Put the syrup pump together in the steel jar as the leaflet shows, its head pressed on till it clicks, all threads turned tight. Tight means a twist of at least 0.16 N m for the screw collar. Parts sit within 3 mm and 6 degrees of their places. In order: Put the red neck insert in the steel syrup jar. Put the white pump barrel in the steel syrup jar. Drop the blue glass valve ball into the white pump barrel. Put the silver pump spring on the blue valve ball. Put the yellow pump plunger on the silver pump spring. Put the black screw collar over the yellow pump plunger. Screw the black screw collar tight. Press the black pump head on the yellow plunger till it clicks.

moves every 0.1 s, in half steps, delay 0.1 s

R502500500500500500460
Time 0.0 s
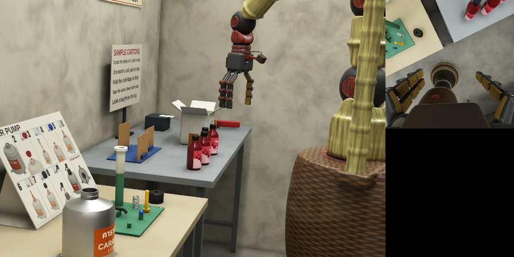C510 R539554684500600500558500581132e593423620

R491502490500500500460
R477506473500500500460
R457510453500498500500
R440510437
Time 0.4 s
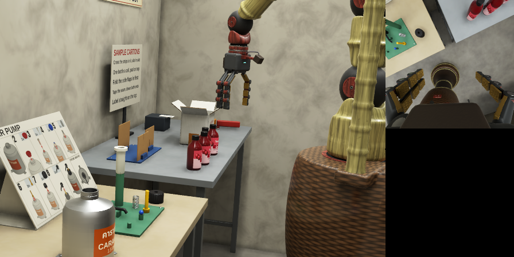C510 R536555681500600500558499581130e592423620

R430512429500498500460
R427514426499498502460
R427514426499498502460
R429512425499498502460
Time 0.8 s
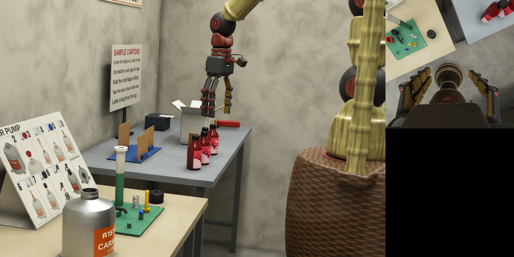C510 R518558664501600501557499582093e584425616

R427514426499498502464
R427516426
R427514426
R429514425
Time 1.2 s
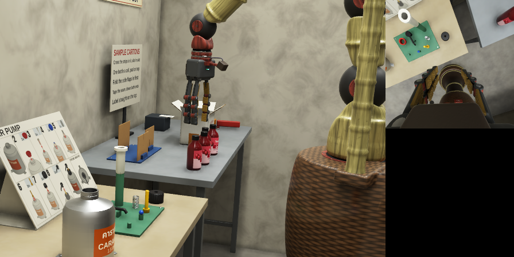C510 R503560649501600501556499583057e576427613

R427514426
R428516428498498500500
R428516428
R428518428
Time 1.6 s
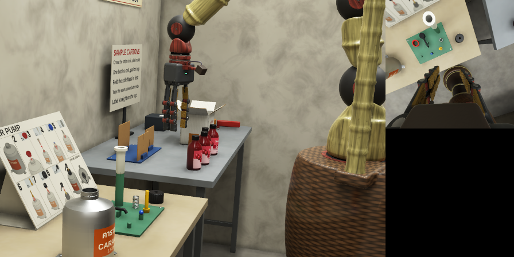C510 R487564633501600501555499583057e565431609

R427518426
R428518428499498502500
R428518428
R430520427
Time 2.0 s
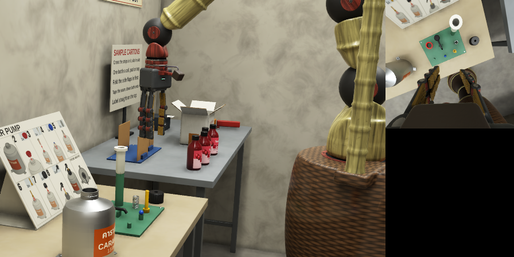C510 R473567620501600501555499584057e556436605

R430524429
R433526433499498502500
R444526444
R461524460
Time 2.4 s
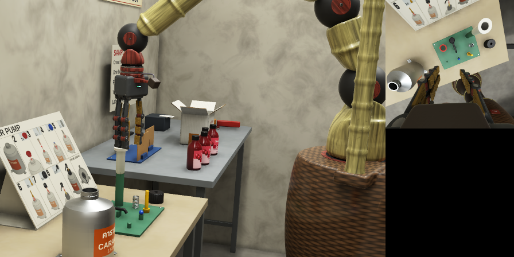C510 R457572605501600501554499584057e544443599

R480518480
hold
R502502500
hold
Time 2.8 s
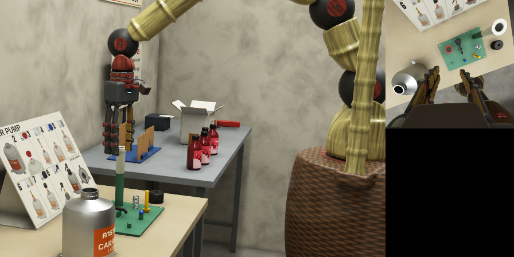C510 R453575601500600500554500584057e539448597

hold
R502500501
hold
R505498503
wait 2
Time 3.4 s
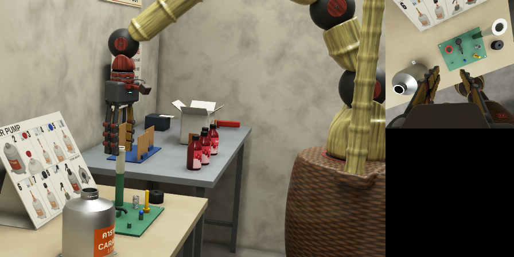C510 R453575601500600500554500584057e540447597

hold
R497522505500506500500
R488546509500514500500
R477578516500522500500
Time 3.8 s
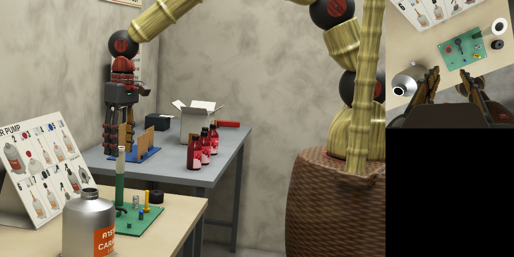C510 R453577602500600500556500583057e539448597

R470594518500524502500
R470606520500524502500
R470606518500522502500
R473608517500522502500
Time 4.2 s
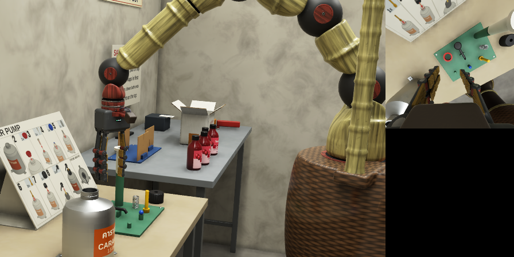C510 R446597606501600500570499572057e528461600

R477604516500520502500
R486586512500516502500
R493560506499510502500
R498530500
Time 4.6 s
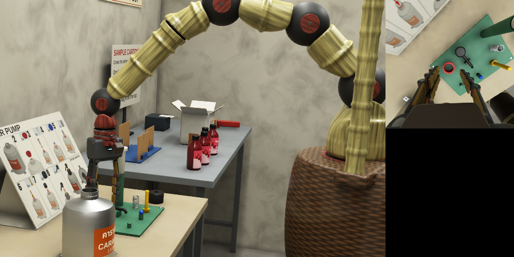C510 R441619608501600500579499561057e518479602

R500510500
R502500500500500502500
R504500501
R502502501
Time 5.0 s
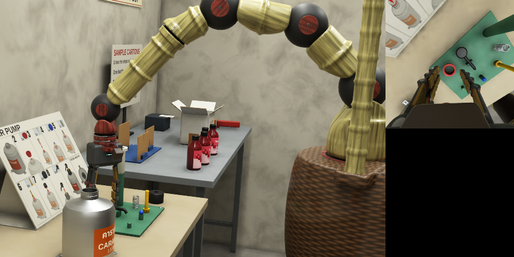C510 R441620608500600500579500561057e517480602

R502514500
R501526498
R504530499
R502524501500500502478
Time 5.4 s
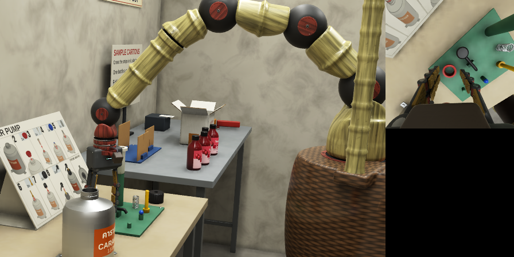C510 R441623608500600500579500561057e516482602

R502512501
R502506500500500500500
hold
hold
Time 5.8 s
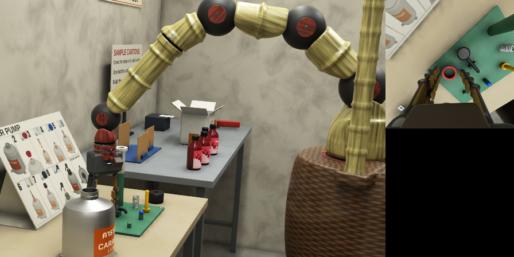C510 R441626608500600500579500561054e516484602

hold
hold
hold
hold
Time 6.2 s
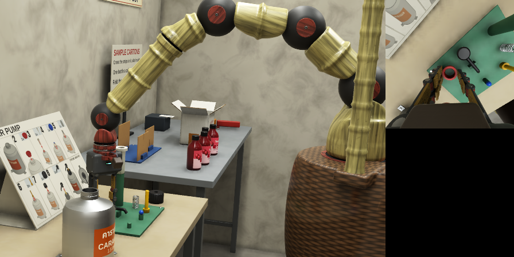C510 R441626608500600500579500561040e515484602

R503476497500500500494
R502450493
R503424479
R505416462
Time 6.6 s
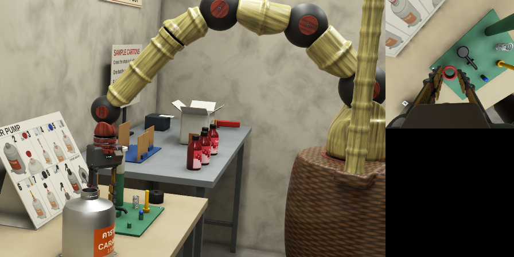C510 R441617606500600500579500561040e518478601

R503410448
R504416437
R506422428
R507426422
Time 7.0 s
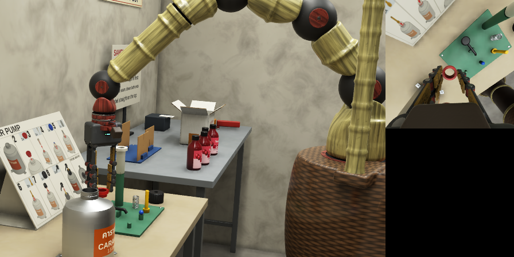C510 R441601595499600500579500561040e523469596

R504428420
R506434418
R507440414
R508444409
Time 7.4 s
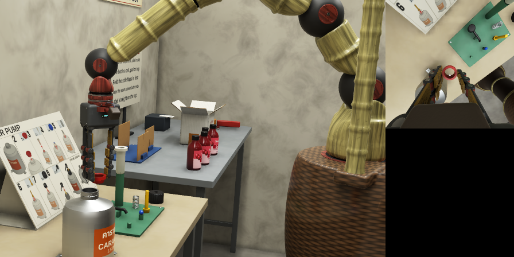C510 R442585576500600500579500561040e529459585

R507450405
R506460403
R507480405
R507498414
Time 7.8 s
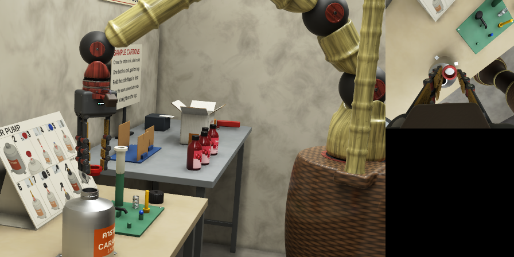C510 R443576555500600500579500561040e532457575

R505518441
R503530470
R504526491
hold
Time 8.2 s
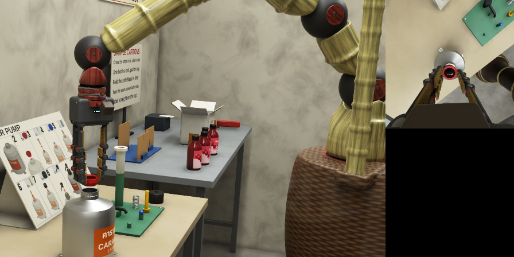C510 R443581547500600500579500561040e530460571

hold
hold
hold
R502508501
R504516501
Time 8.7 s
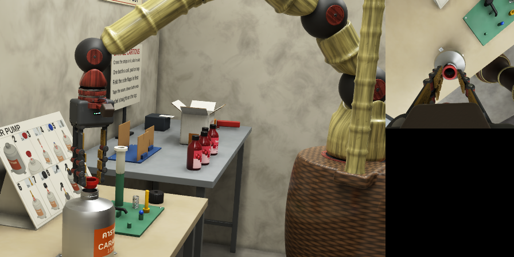C510 R443581546500600500579500561040e530460571

R504520501
R504518501
R502516501
R504514501
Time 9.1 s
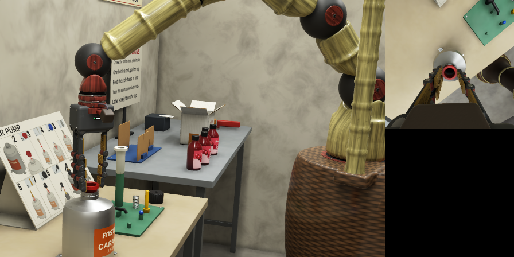C510 R443585546500600500579500561040e529462570

hold
hold
R504502501
R504500501502500500514
hold
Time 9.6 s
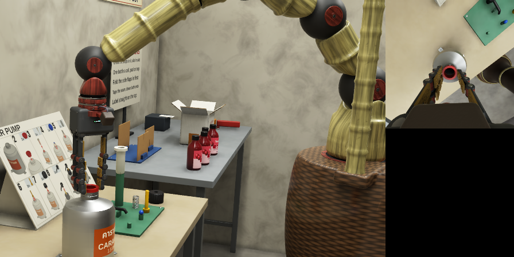C510 R443586546500600500579500561040e529462570

hold
hold
hold
hold
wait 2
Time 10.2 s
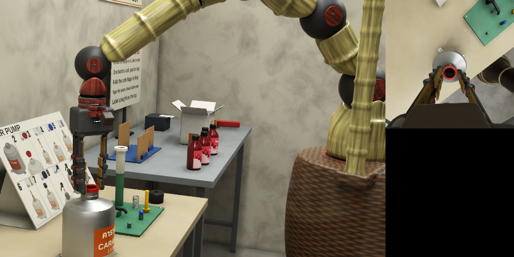C510 R443586547500600500579500561040e529462570

hold
hold
hold
hold
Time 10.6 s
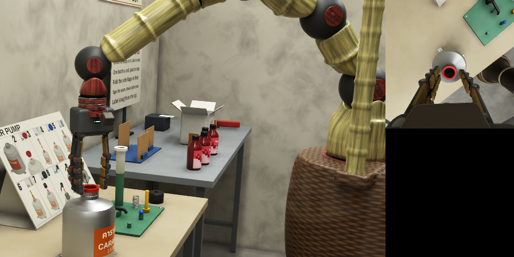C510 R444586547500600501579500561054e529462570

R503480503500500500503
R503460512
R502450539
R505458567
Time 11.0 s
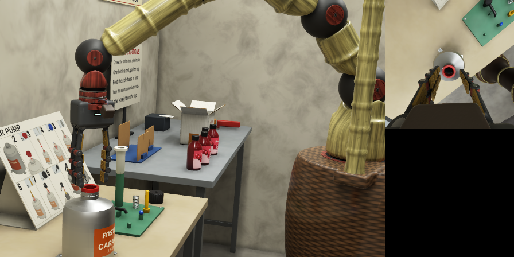C510 R444579550500600501579500561057e531459572

R504468588
R505476598
R506484604500500500500
R506488604
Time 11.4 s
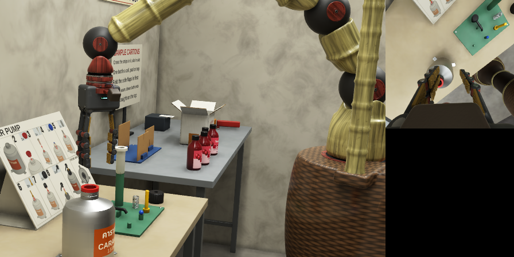C510 R444573570500600500579500561057e534453583

R506494604
R504494604
R507496606
R507498606
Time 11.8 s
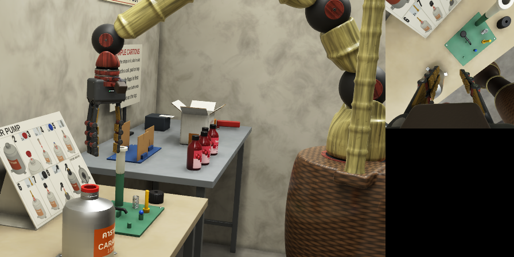C510 R445572589500600500579500561057e535451591

R506498604
R506500604
R506502604
R506504604
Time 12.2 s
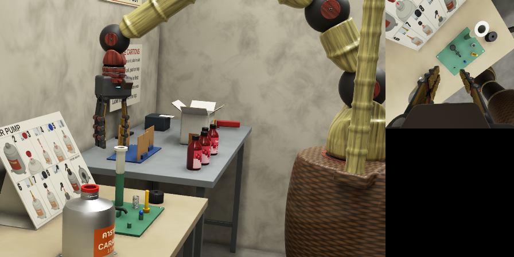C510 R446572612500600500579500561057e536451601

R506506604
R506508604
R506510602
R504512596
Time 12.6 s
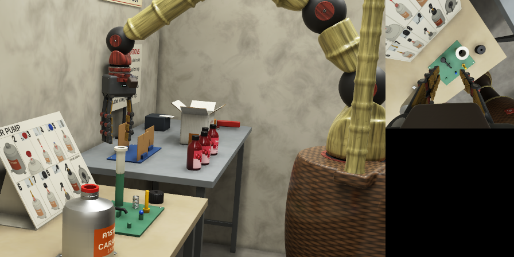C510 R447574634500600500579500561057e535453611

R505516575
R505516550
R504510524
R503504505500500502500
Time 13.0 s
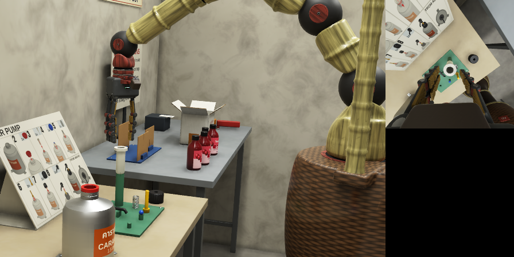C510 R448577648500600500579500561057e534457620

hold
hold
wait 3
R504502499
hold
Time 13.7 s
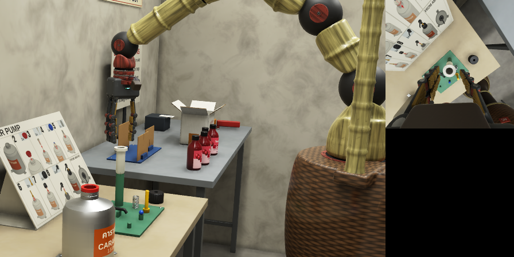C510 R448577648500600500579500561057e534457620

hold
hold
R503514497
R503526495
R503532497
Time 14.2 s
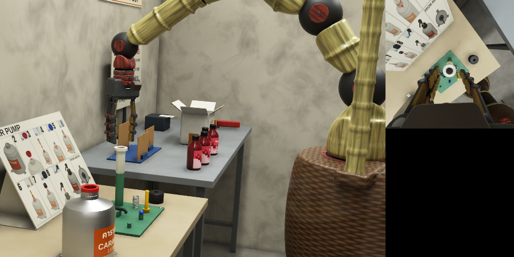C510 R448579647500600500579500561057e533458620

R502524500500500500479
R502514501
R502506500
hold
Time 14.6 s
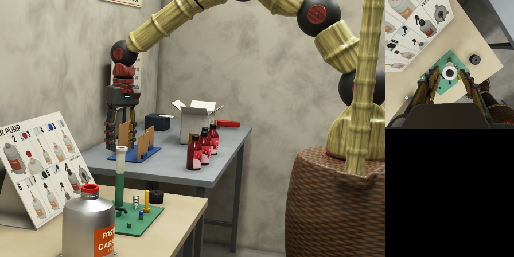C510 R448583647500600500579500561057e532460620

hold
R504500501
hold
hold
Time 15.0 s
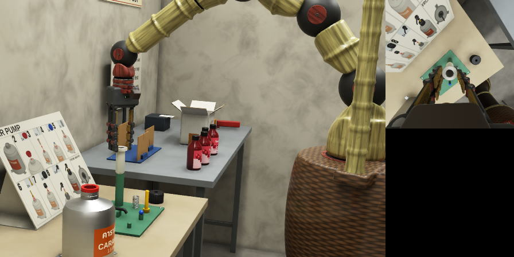C510 R448583647500600500579500561040e532460620

R502500500500500500494
hold
hold
hold
R502476501
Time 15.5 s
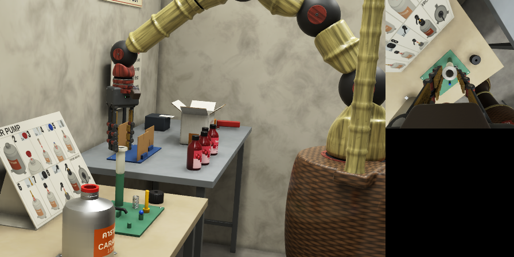C510 R448583647500600500579500561040e532460620

R502450501
R502428501
R504424501
R502422501
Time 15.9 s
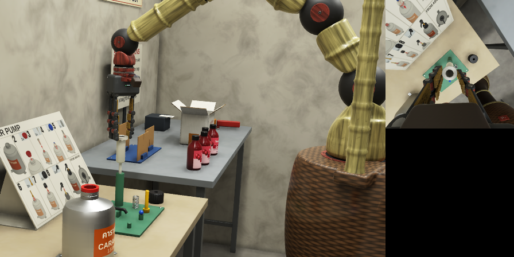C510 R448573647500600500579500561040e535456619

R500422500
R501424498
R502424491
R500428467
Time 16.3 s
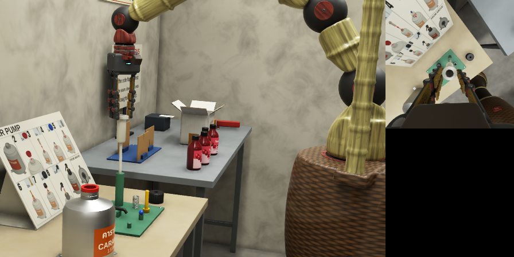C510 R448554646500600500579500561040e541448617

R500438436
R500450411
R499458399
R500466395
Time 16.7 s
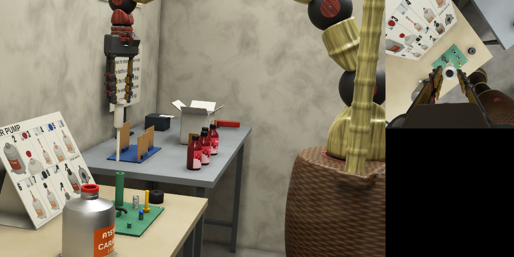C510 R447544632500600501579500561040e544443611

R499470393
R499474393
R499476393
R499482391
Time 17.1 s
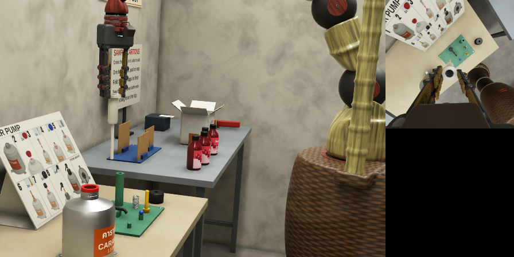C510 R446537606500600501579500561040e546440599

R499482391
R499484391
R501486390
R500490388
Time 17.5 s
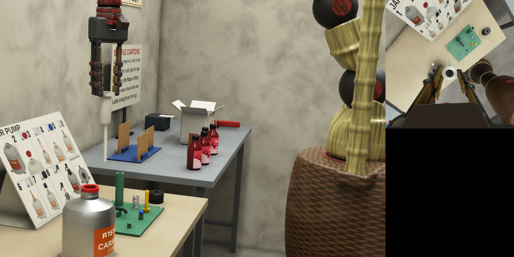C510 R445534586500600501579500561040e546439592

R498492389
R498496389
R499500391
R501510401
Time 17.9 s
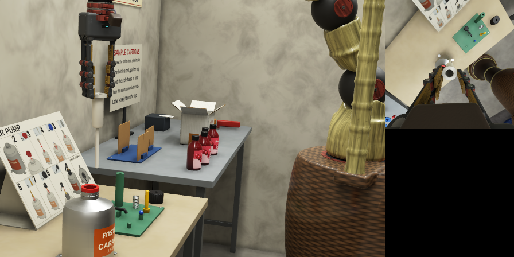C510 R444532562500600501579500561040e544441582

R501522415
R501540448
R503556479
R504570499
